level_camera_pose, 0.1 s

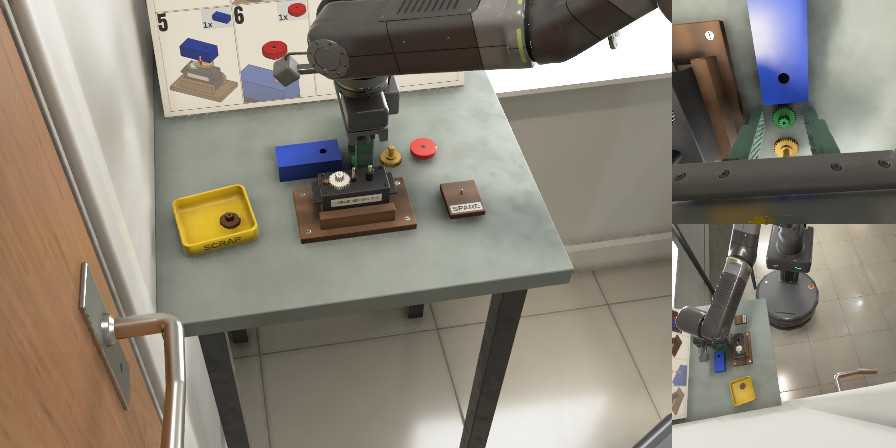R 17 726 748, 0 100 -1, -16 0 99, 42. Camera 739, -1 75 66, 100 2 0
R504681437500600499484500599042

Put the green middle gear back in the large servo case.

R504681437500600499484500599011
